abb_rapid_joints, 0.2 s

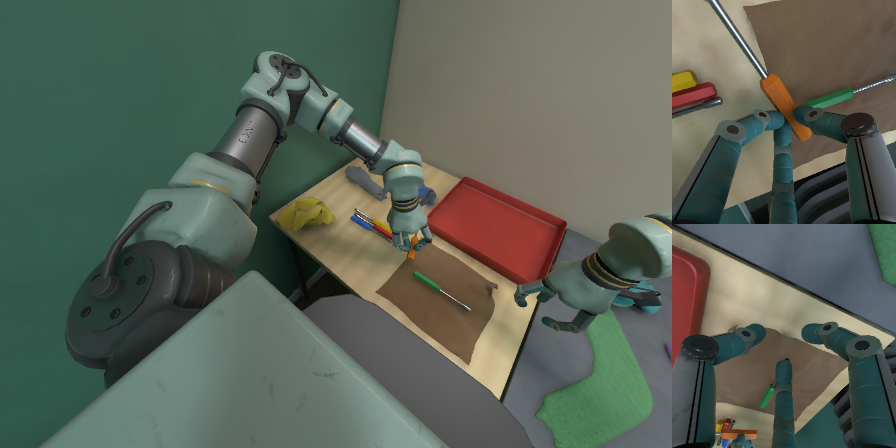R joints 99 36 -111 104 -112 86 50, 492 -176 106, 0 0 -100, -99 16 0, 40, tips 0 -28 147, 24 14 147, -24 14 146. L joints 102 35 -124 109 -101 51 -18, 481 117 74, 7 -29 -95, 25 -92 30, 7, tips 0 19 146, 6 -5 147, -5 -5 147. Torso joints 360. Base. Camera 86 49 590, 49 41 -77, 64 -77 0
T_ROB_R: MoveAbsJ [99.4,35.6,-111.4,103.6,-111.7,86.5,50.0], vmax, fine, tool0;
T_ROB_R: g_MoveTo 39.6;
T_ROB_R: Set_thumb [0.0,-28.3,147.0];
T_ROB_R: Set_index [24.2,13.7,146.8];
T_ROB_R: Set_middle [-23.7,13.6,146.5];
T_ROB_L: MoveAbsJ [102.5,34.9,-124.4,109.3,-100.6,51.0,-18.4], vmax, fine, tool0;
T_ROB_L: g_MoveTo 6.7;
T_ROB_L: Set_thumb [0.0,19.3,145.6];
T_ROB_L: Set_index [5.8,-5.1,146.5];
T_ROB_L: Set_middle [-5.1,-4.7,146.9];
Set_torso [360.1];
Set_base [0.0,0.0,0.0];

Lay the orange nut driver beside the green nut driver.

T_ROB_R: g_MoveTo 39.8;
T_ROB_R: Set_thumb [0.0,-28.4,147.0];
T_ROB_R: Set_index [24.3,13.6,146.7];
T_ROB_R: Set_middle [-24.5,14.3,147.3];
T_ROB_L: MoveAbsJ [101.8,33.0,-123.4,105.7,-94.1,52.9,-35.5], vmax, fine, tool0;
T_ROB_L: g_MoveTo 4.5;
T_ROB_L: Set_thumb [0.0,6.8,140.2];
T_ROB_L: Set_index [-8.6,4.7,135.9];
T_ROB_L: Set_middle [10.3,5.8,135.6];
Set_base [0.1,0.1,0.0];
